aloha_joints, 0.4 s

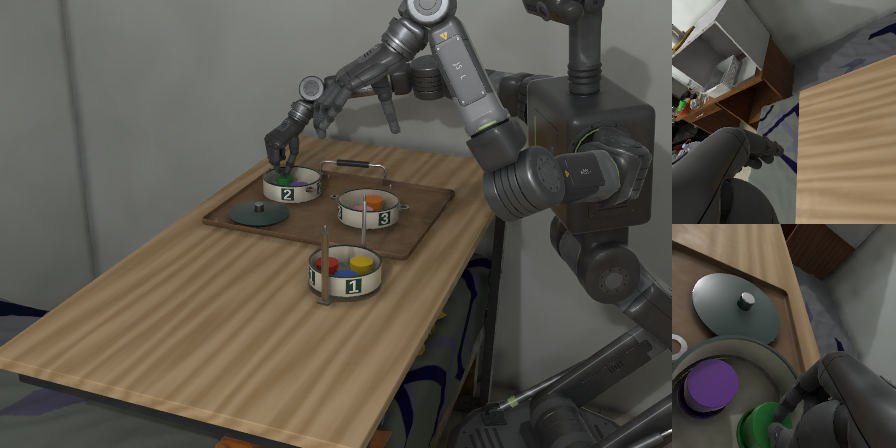R joints 96 55 -102 47 127 -53 -52, 626 -477 55, 1 -1 -100, 85 53 1, 0, tips 15 38 123, 17 54 124, 6 45 64, -10 42 59, -22 41 53. L joints 108 43 -42 83 65 -115 26, 525 318 423, 0 0 -100, -100 0 0, 96, tips 15 12 123, 21 -106 124, 4 -106 125, -13 -107 122, -28 -104 102. Torso joints 212. Base. Camera 674 1601 832, -8 -91 -41, -100 9 1
[1.880, 0.755, -0.729, 1.445, 1.142, -2.005, 0.451, 1.00, 0.015, 0.012, 0.123, 0.021, -0.106, 0.124, 0.004, -0.106, 0.125, -0.013, -0.107, 0.122, -0.028, -0.104, 0.102, 1.672, 0.955, -1.777, 0.817, 2.217, -0.932, -0.915, 0.00, 0.015, 0.038, 0.123, 0.017, 0.054, 0.124, 0.006, 0.045, 0.064, -0.010, 0.042, 0.059, -0.022, 0.041, 0.053, 0.212, 0.000, 0.000, 0.000]

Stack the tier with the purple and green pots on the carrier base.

[1.880, 0.756, -0.727, 1.448, 1.143, -2.007, 0.453, 1.00, 0.015, 0.012, 0.123, 0.021, -0.106, 0.124, 0.004, -0.106, 0.125, -0.013, -0.107, 0.122, -0.028, -0.104, 0.102, 1.733, 0.977, -1.767, 0.852, 2.171, -0.977, -0.864, 0.27, 0.015, 0.019, 0.125, 0.015, 0.074, 0.126, 0.006, 0.044, 0.072, -0.010, 0.041, 0.065, -0.021, 0.039, 0.059, 0.213, 0.000, 0.000, 0.000]
